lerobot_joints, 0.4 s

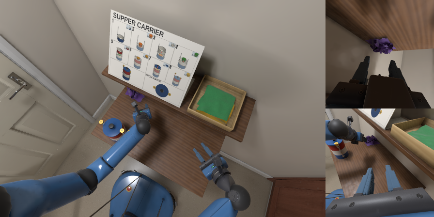R joints 18 -7 124 54 -89 106, 474 -153 334, 52 68 -52, 85 -46 25, 31. L joints -14 4 87 -41 -63 -111, 580 225 163, 59 45 -67, -68 73 -10, 50. Torso joints 841. Base. Camera 293 -51 1037, 36 17 -92, 47 -88 2
{"right_j1.pos": 17.7, "right_j2.pos": -7.0, "right_j3.pos": 123.8, "right_j4.pos": 53.5, "right_j5.pos": -88.8, "right_j6.pos": 106.1, "right_grip.pos": 33, "left_j1.pos": -14.0, "left_j2.pos": 3.9, "left_j3.pos": 86.9, "left_j4.pos": -40.7, "left_j5.pos": -63.2, "left_j6.pos": -110.6, "left_grip.pos": 53, "t1.pos": 841.1, "forward.pos": 0.0, "left.pos": 0.0, "turn_left.pos": 0.0}

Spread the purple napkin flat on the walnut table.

{"right_j1.pos": 19.6, "right_j2.pos": -8.8, "right_j3.pos": 115.1, "right_j4.pos": 62.2, "right_j5.pos": -87.9, "right_j6.pos": 105.5, "right_grip.pos": 33, "left_j1.pos": -11.3, "left_j2.pos": 7.5, "left_j3.pos": 77.9, "left_j4.pos": -42.7, "left_j5.pos": -59.4, "left_j6.pos": -112.1, "left_grip.pos": 53, "t1.pos": 841.1, "forward.pos": 0.1, "left.pos": 0.0, "turn_left.pos": 0.0}
